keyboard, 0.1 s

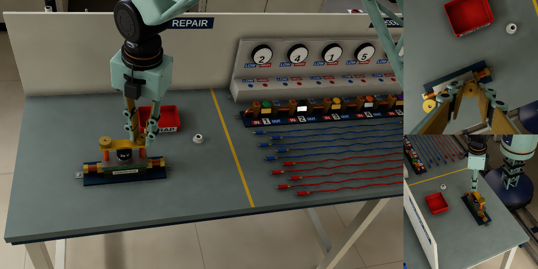R -72 726 697, 0 100 0, 95 0 -31, 30. Camera 876, 8 71 70, 99 -12 0

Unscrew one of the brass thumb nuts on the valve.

> w1 q9 x29
